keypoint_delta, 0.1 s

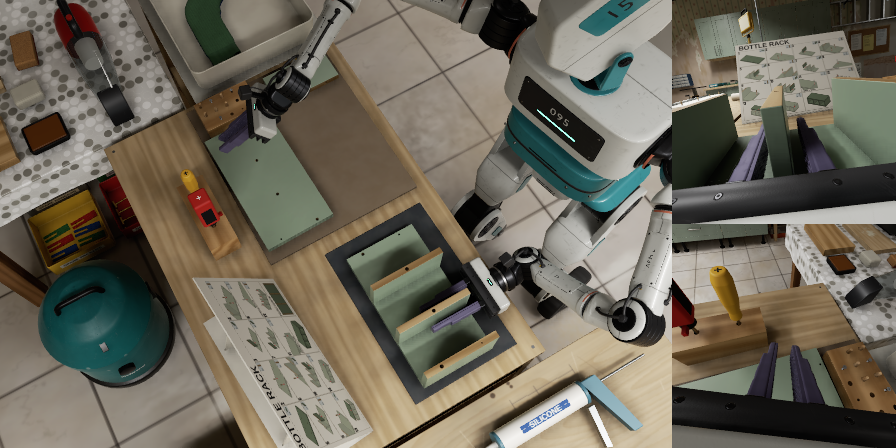R -335 1495 850, -69 71 -13, -13 6 99, 20. L 136 1569 436, -88 0 -48, -48 0 88, 40. Base. Camera 1628, -4 92 39, 100 5 0

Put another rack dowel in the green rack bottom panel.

R484507551511518535524516527 L500500500 B500500500
